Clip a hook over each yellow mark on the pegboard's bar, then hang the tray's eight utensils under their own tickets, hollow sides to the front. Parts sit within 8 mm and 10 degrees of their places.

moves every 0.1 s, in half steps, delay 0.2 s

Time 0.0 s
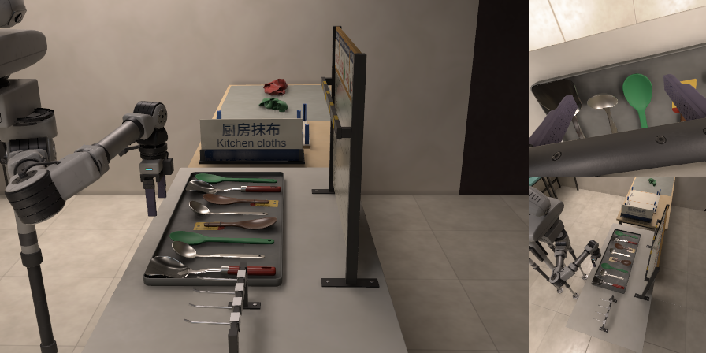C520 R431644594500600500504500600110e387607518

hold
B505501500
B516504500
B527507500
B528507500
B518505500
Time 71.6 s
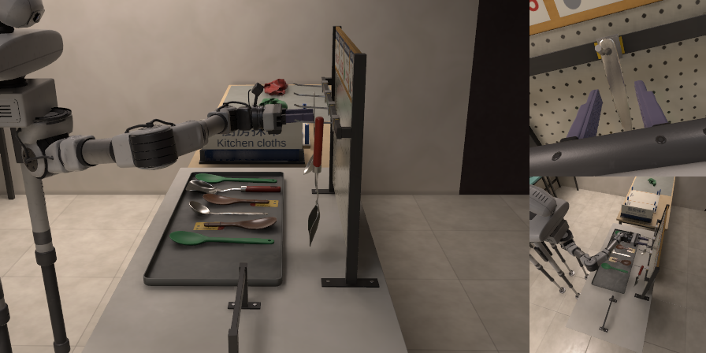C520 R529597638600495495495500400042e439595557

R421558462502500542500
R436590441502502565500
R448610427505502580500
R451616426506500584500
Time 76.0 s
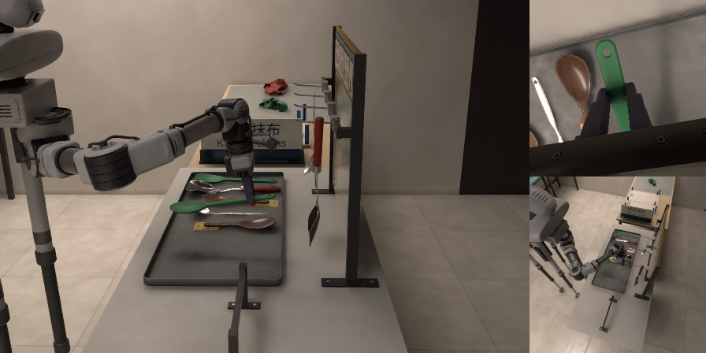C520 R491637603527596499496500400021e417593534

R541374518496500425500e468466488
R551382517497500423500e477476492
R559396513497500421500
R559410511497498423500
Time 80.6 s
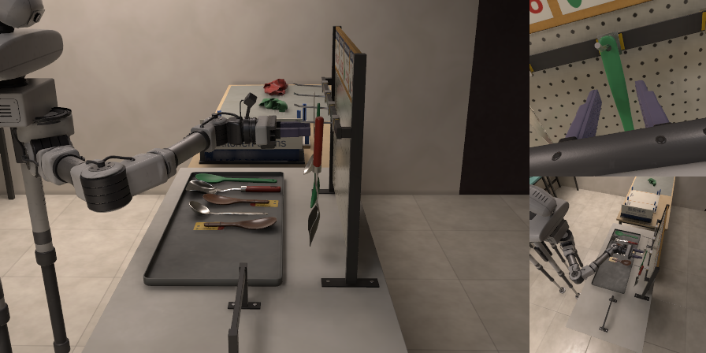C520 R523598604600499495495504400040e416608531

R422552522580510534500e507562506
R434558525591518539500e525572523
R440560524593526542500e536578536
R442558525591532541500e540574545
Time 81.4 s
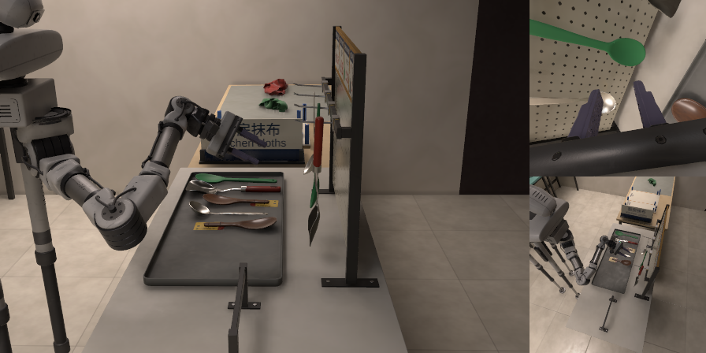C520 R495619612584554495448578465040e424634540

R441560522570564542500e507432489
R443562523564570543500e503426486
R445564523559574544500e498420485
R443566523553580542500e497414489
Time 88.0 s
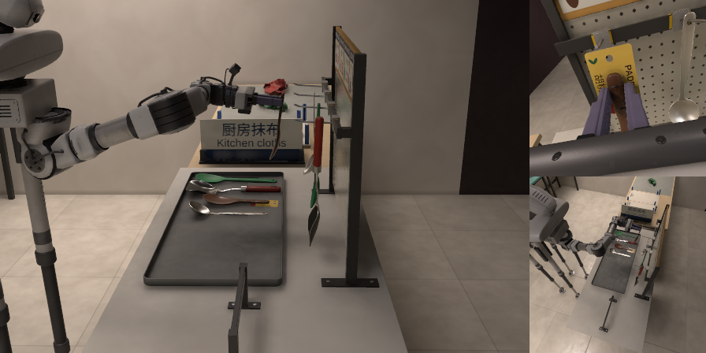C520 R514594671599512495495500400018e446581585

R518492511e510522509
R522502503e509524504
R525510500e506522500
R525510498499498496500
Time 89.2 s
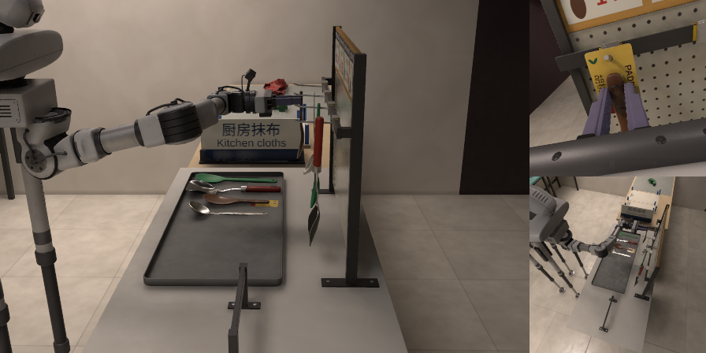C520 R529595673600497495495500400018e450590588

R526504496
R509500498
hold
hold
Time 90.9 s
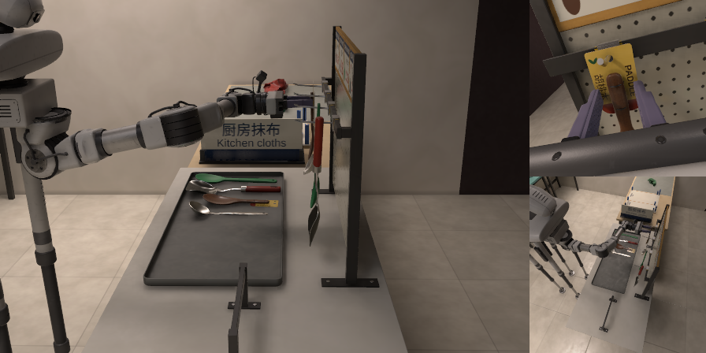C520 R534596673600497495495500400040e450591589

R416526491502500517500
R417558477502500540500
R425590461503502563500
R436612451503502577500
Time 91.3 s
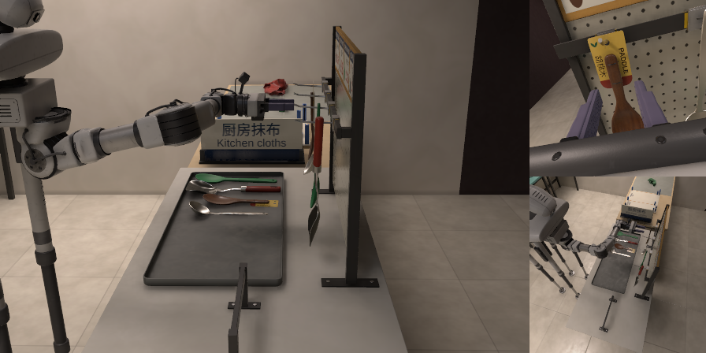C520 R517601671599509496496500400043e449590584

R441620448504500583500
R445624449504500583500
R445624449504500581500e492556457
R446624451505502580500
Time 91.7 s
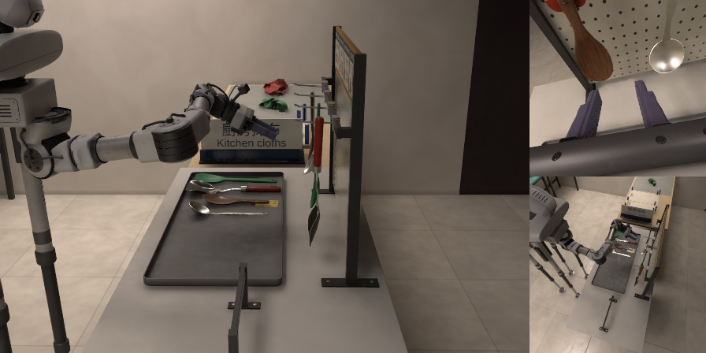C520 R505624661580560496496500400043e448600574

R448622454504502575500
R449618458503500571500
R452608461502500565500
R464582470502500550500
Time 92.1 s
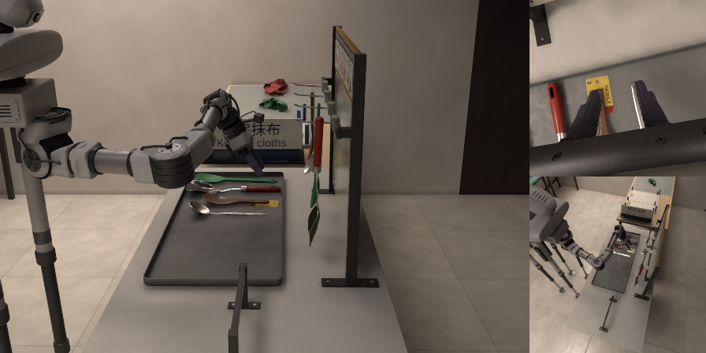C520 R494649652540592498495500400043e446613567

R474556479502500533500
R488528489502500517500e496512493
R495510495
hold
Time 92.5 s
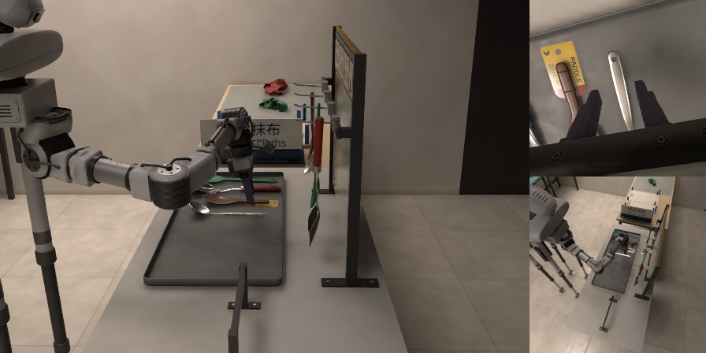C520 R489662647514599500495501400043e445621566

hold
hold
R491522502499500514500
R483544504500498525500
R484556504500498523500
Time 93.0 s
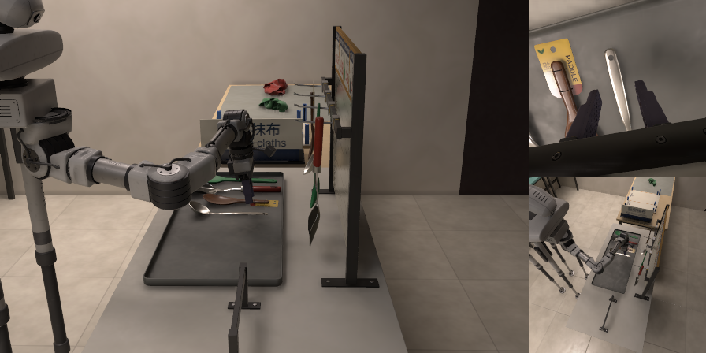C520 R488662647514599500495500400043e445621566

R491548502501498513500
R496528501
hold
hold
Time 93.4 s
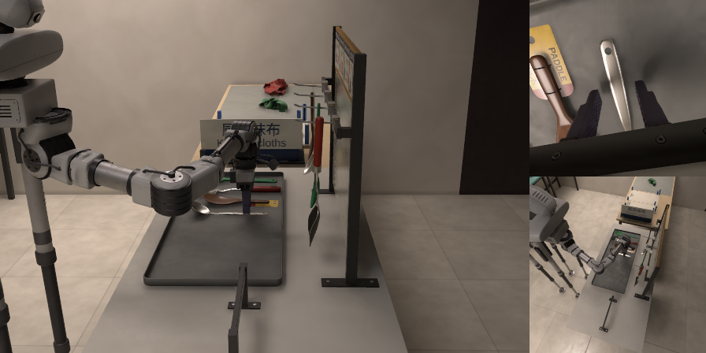C520 R486672648500600500497500400043e445627568

hold
R500502500
R502506500
R500508500
R500510500
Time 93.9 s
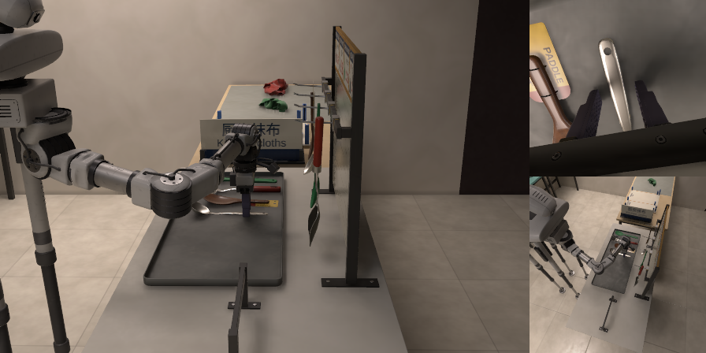C520 R486673648500600500497500400043e445627568

R500510500
R500500500
hold
hold
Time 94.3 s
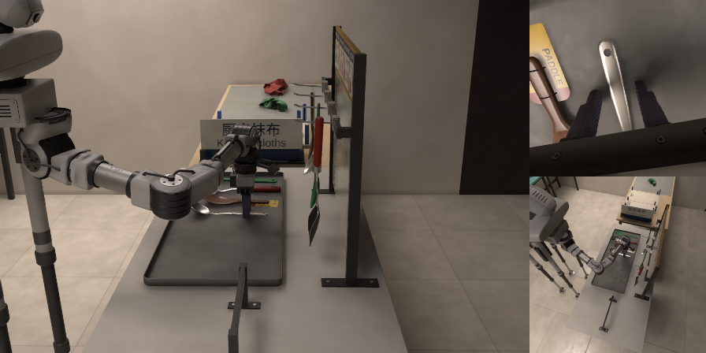C520 R486673648500600501497501400043e445628568

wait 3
R500500500500500500460
R500500500500500500460
R500498500500500500460
R500498500500500500460
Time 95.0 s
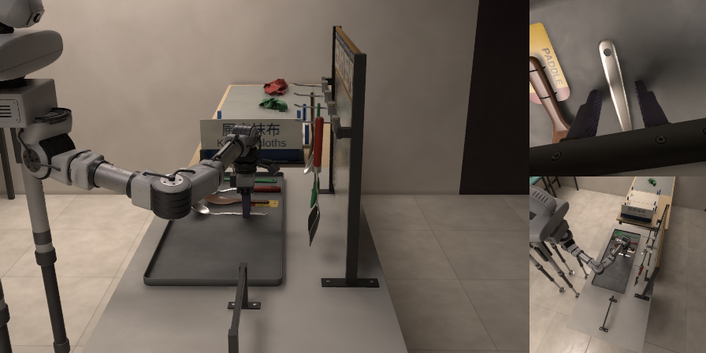C520 R486673648500600500497500400043e445628568

hold
hold
hold
hold
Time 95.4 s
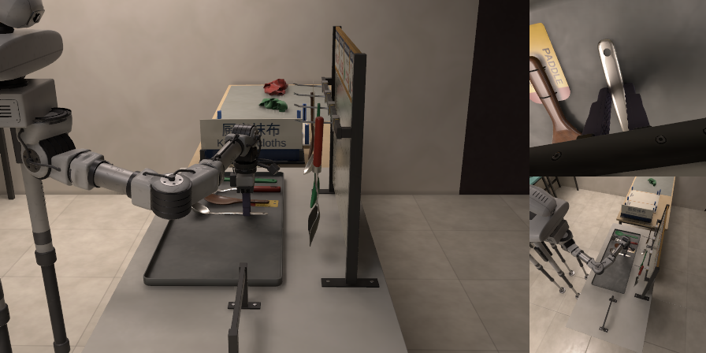C520 R486673648500600500497500400018e445627568

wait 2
R500474500e504478501
R500446498e507444498
R502420499499500496500e507428498
R504410499499500489500e502436492
R506396500500500477500e498436491
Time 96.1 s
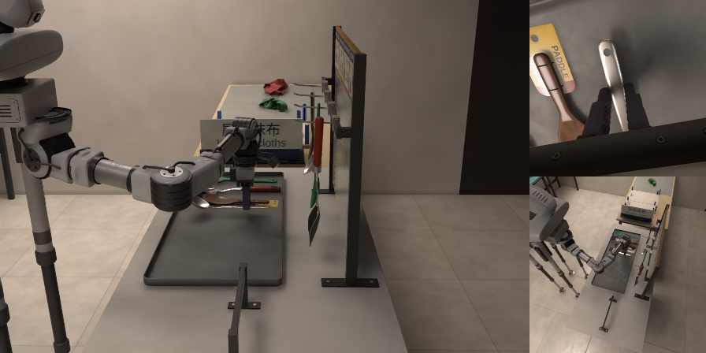C520 R486664647501600500497500400018e446619567

R509386496499502465500e488412481
R516370494498502450500e479388476
R520368495499500440500e472398472
R530368495499500432500e469414476
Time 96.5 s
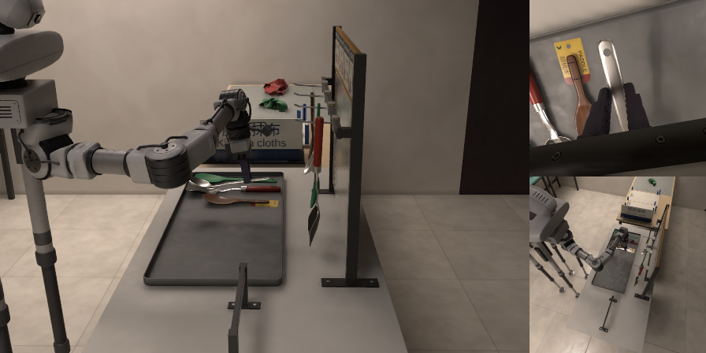C520 R488641647525597499496500400018e444601564

R541370494498500425500
R551376492497500423500e477454484
R560386492495500420500e483470487
R568400492495502420500e486476490
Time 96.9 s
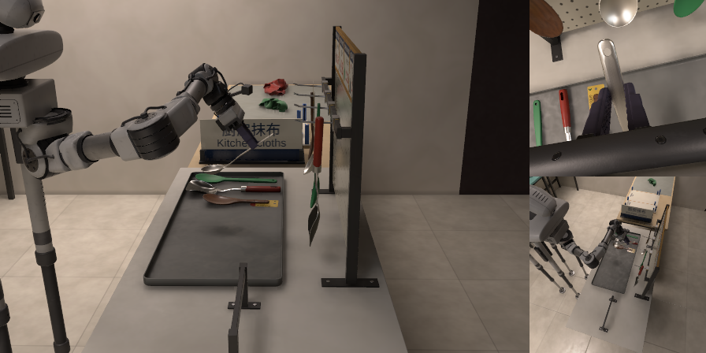C520 R496615646569572497496500400018e438587559

R568412492496502425500e487478493
R557432494497500437500
R542454496497498454500
R523478498
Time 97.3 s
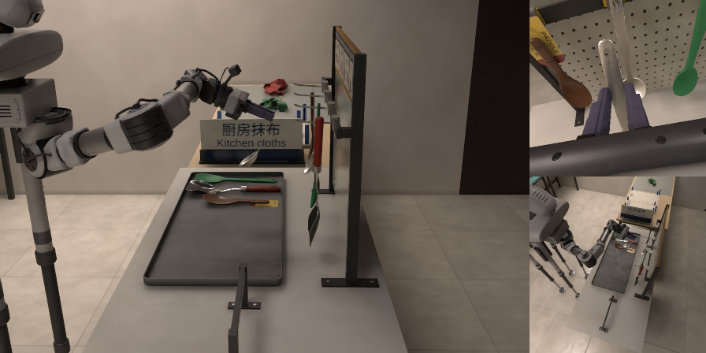C520 R508597644595530495495500400018e436583558

R509492498500500492500
hold
hold
hold
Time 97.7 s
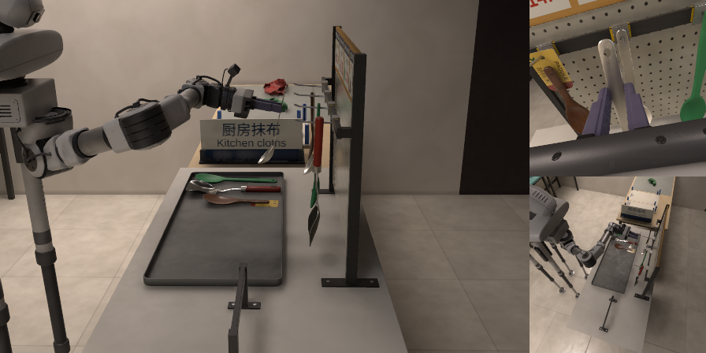C520 R511594644598519496495500400018e436583558

R506500491
R511500480
R515500475
R514500477
R516502487
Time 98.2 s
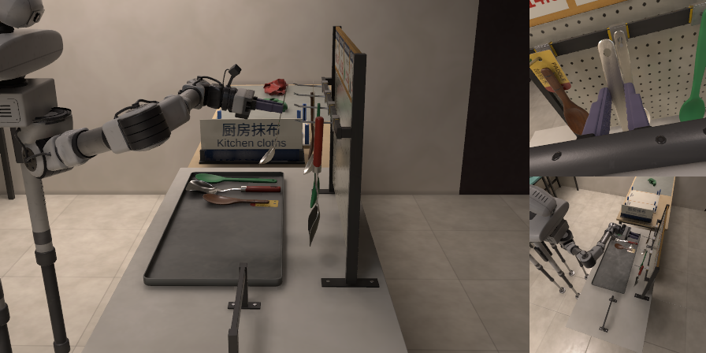C520 R513594641598519495495500400018e434584555

R520506495
R525508498
R525508498499500496500
R523508500499500487500
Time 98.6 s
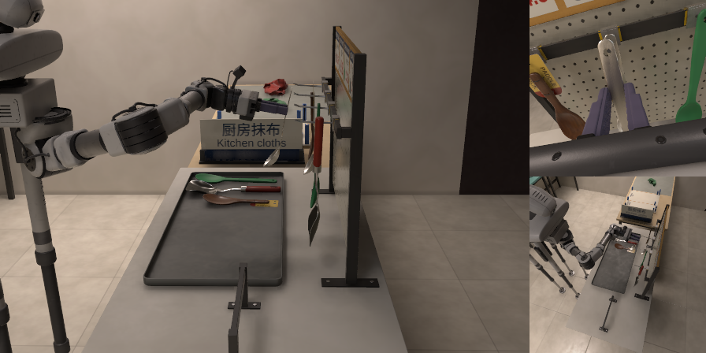C520 R517595639598519495495500400018e434585555

R523506500499500479500
R525504500498500475500
R527502499498500475500
R527502499500500477500
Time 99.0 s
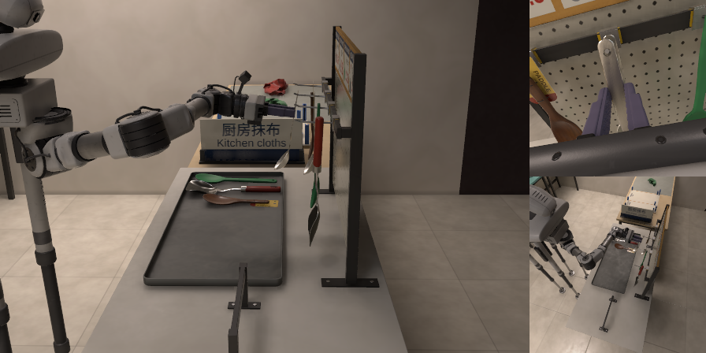C520 R522596639599509495495500400018e436589556

R527502499500500484500
R517502498
R506500500
hold
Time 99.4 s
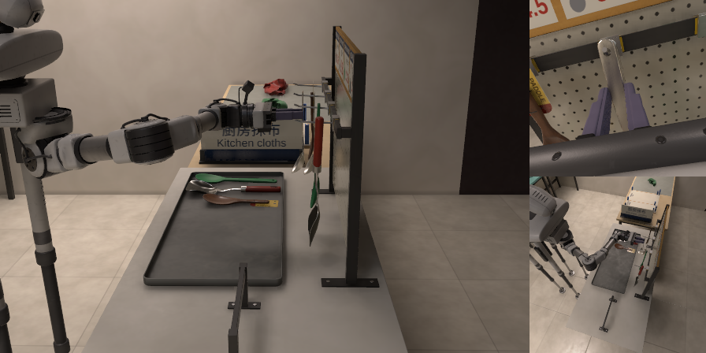C520 R527597638600496495495500400018e438592557

R500500500500500498500
hold
hold
hold
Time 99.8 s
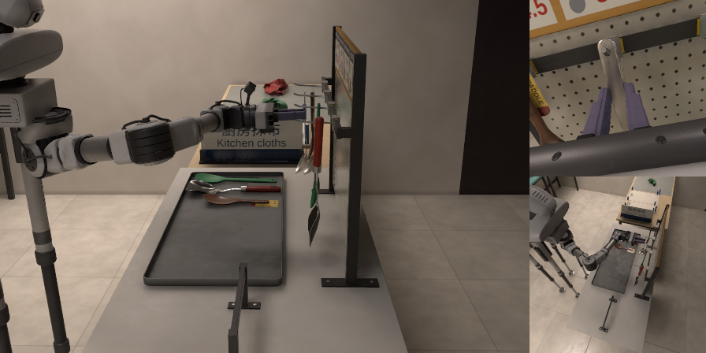C520 R527597638600495495495500400018e438592557

R500500500500500500524
hold
hold
hold
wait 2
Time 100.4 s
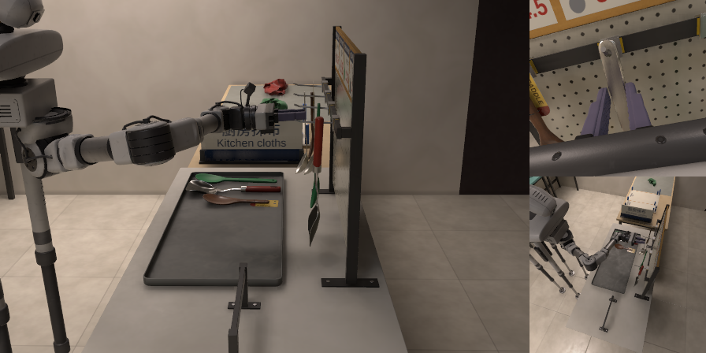C520 R527597638600495495495500400035e438592557

hold
hold
R471502501
R441506504500500502497
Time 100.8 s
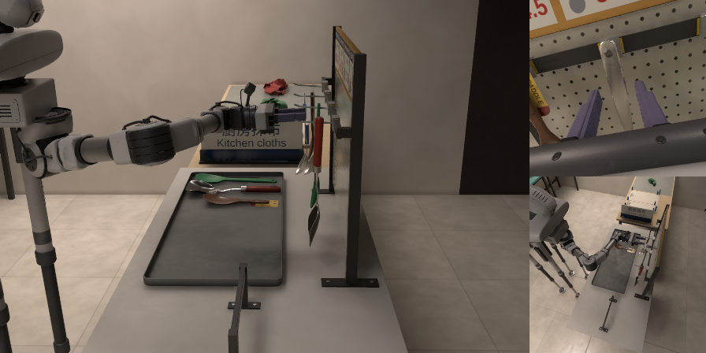C520 R527597638600495495495500400042e438592557

R419520513501500513500
R416542522501500529500e499488506
R433580539502502558500
R453612554504502583500
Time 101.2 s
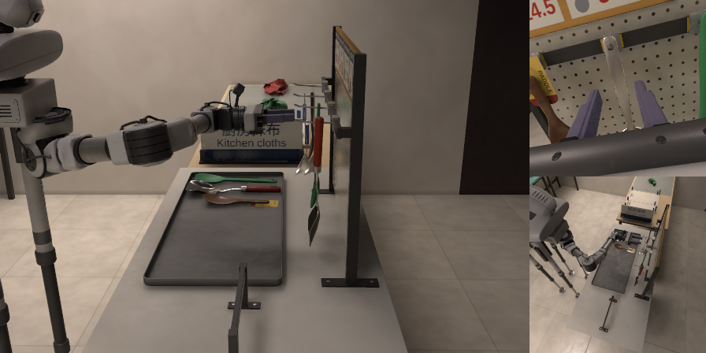C520 R516599640600500495495500400039e437591555

R466632564505502596500
R467638564507502597500
R468638560505502594500
R467636558506502590500
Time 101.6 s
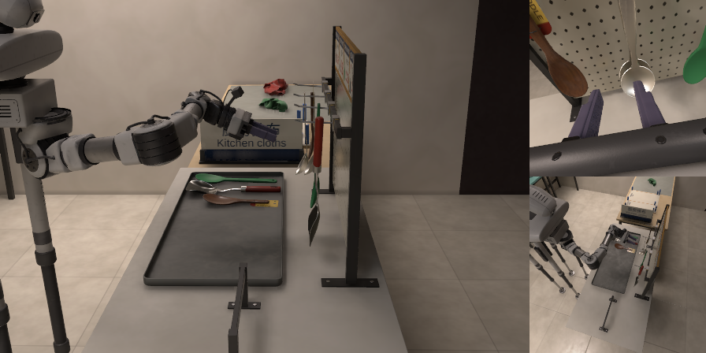C520 R506622651585553495494500400039e444597566

R468632554506502584500
R469622550505502578500
R476596539505502561500e517548556
R483566527504502540500e510534542
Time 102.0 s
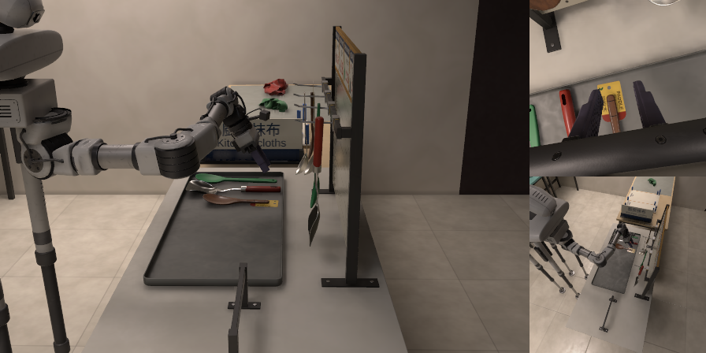C520 R500649662539592497493500400039e451611580

R491532512501500519500
hold
R500502500500500500500
hold
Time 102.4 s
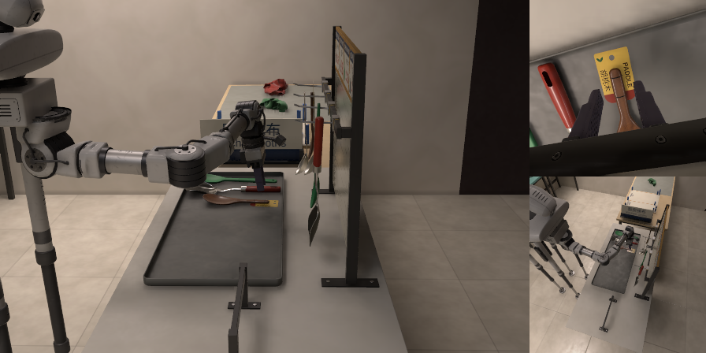C520 R497660667514599499492500400039e452616586

hold
hold
R498516501501500511500
R495532503501500521500
R497542503501500521500
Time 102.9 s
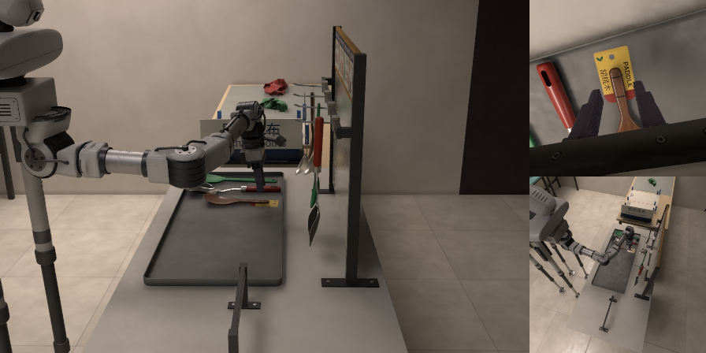C520 R497660667514599499492500400039e452616586

R500540502500500515500
R498536500502500509500
R500530500501502504461
R500518502
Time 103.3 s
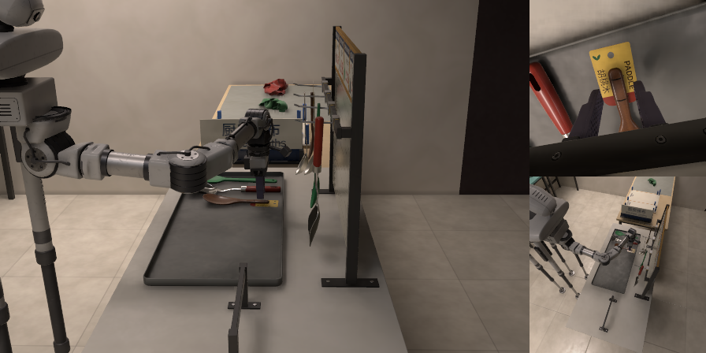C520 R496669668501600500492500400039e452621589

R498508501
hold
hold
hold
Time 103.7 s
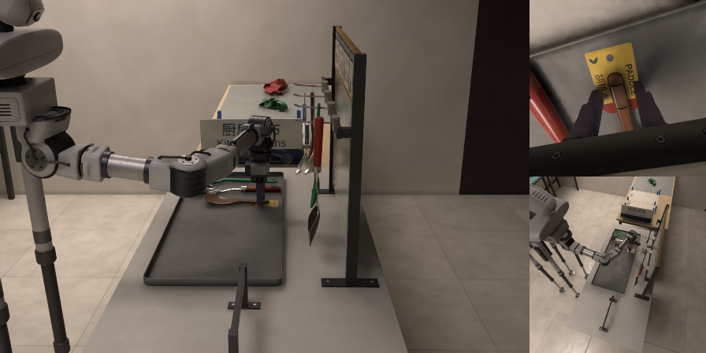C520 R496672668500600500491500400025e452623589

hold
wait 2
R500474500
R500446500500500498500e504464499
R501420502500498494500
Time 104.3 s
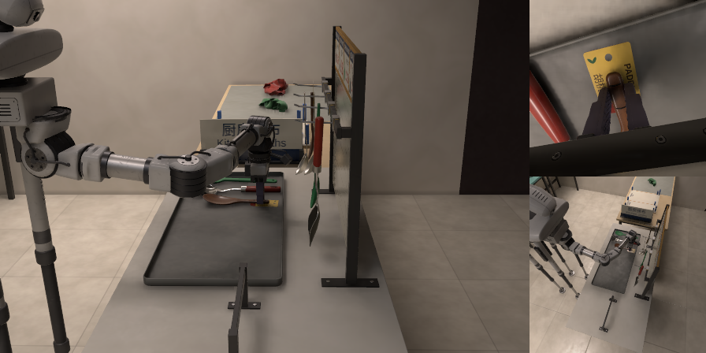C520 R496672668500600500491500400018e452622589

R502410500499498487500
R503396503498498475500
R506388501496500460500
R507378504496498441500e491418479
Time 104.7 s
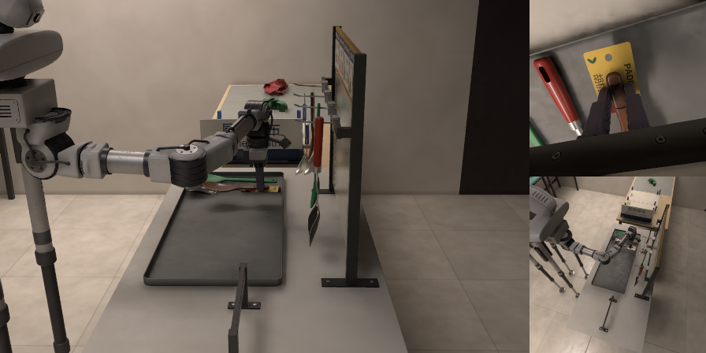C520 R496655668506600500492500400018e453612588

R511374505495498429500
R519374505495496422500
R528380505495498422500
R534390504495498420500
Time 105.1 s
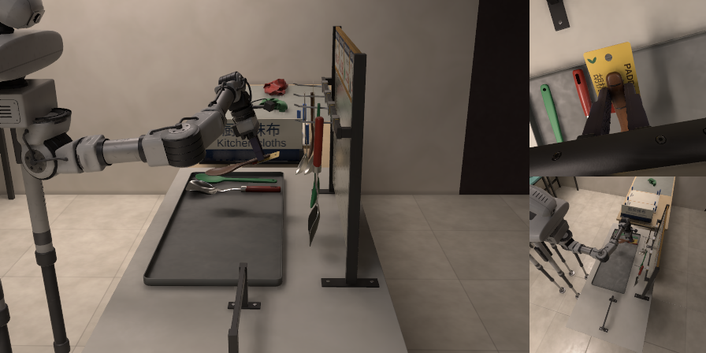C520 R498631669547588497493500400018e450596584

R538398503495498420500
R545406503495498422500e484452496
R547416503496498427500e487460501
R538434503497498439500
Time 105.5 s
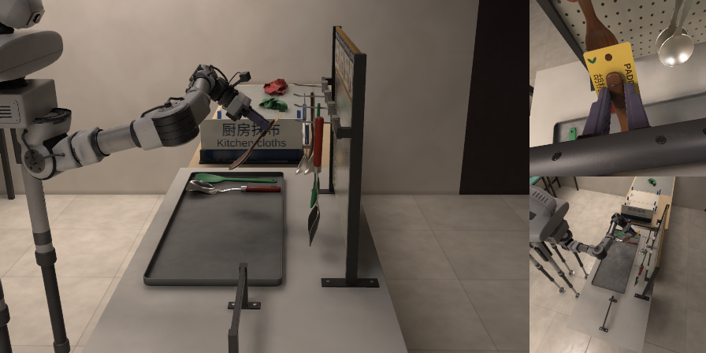C520 R505609669586550495495500400018e447585582

R529456501499500456500
R515476500500500475500
R506492500
hold
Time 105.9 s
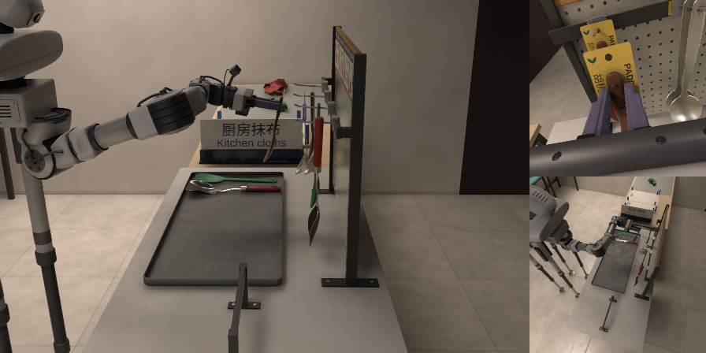C520 R512597670599514495495500400018e446581583

hold
hold
R506490508e506512508
R513482516e513524516
R514478520e512520519
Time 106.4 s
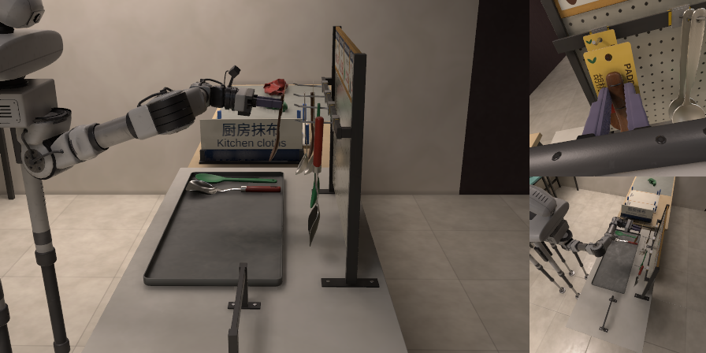C520 R513597670599512495495500400018e446582583

R515482516
R516490510
R520500503
R525508498
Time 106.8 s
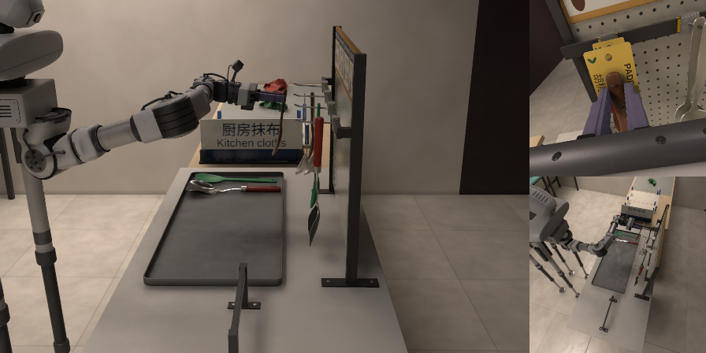C520 R515592673599512495495500400018e448584586

R525508498500500498500
R523508498500500492500
R521506499498500485500
R523506500499500481500
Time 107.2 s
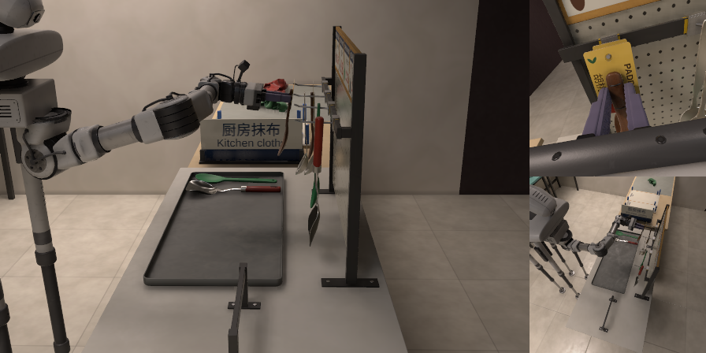C520 R520594673599511495495500400018e449586587

R525502500499500481500
R527504499500500485500
R527504499500500492500
R518502500
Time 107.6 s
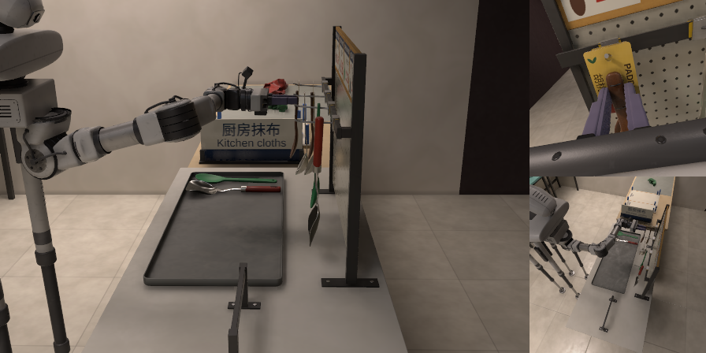C520 R525595673600499495495500400018e449588588

hold
hold
hold
R500500498
